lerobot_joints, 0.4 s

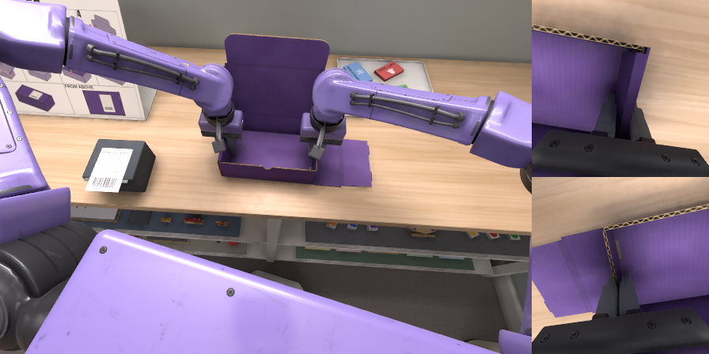R joints 97 15 70 88 -58 -86 86, 489 -1 898, 0 0 -100, -18 98 0, 7. L joints 126 42 33 115 -59 -61 81, 447 224 886, 0 -2 -100, -18 98 -2, 17. Torso joints 764. Base. Head 17 63. Camera 110 19 1460, 43 13 -89, 29 -96 0
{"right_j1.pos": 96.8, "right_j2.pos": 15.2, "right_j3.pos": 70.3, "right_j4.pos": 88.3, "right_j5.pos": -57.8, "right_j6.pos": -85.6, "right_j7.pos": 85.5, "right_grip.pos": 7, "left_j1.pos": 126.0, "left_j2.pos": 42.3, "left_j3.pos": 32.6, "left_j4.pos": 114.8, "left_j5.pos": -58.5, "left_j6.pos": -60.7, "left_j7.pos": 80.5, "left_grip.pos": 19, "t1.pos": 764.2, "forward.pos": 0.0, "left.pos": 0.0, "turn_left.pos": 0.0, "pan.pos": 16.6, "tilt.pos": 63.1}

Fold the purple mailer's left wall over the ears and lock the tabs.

{"right_j1.pos": 96.7, "right_j2.pos": 15.0, "right_j3.pos": 70.2, "right_j4.pos": 88.1, "right_j5.pos": -57.8, "right_j6.pos": -85.7, "right_j7.pos": 85.5, "right_grip.pos": 1, "left_j1.pos": 125.0, "left_j2.pos": 41.7, "left_j3.pos": 33.0, "left_j4.pos": 114.7, "left_j5.pos": -59.9, "left_j6.pos": -61.2, "left_j7.pos": 81.8, "left_grip.pos": 34, "t1.pos": 763.5, "forward.pos": -0.1, "left.pos": 0.0, "turn_left.pos": 0.0, "pan.pos": 16.6, "tilt.pos": 63.1}
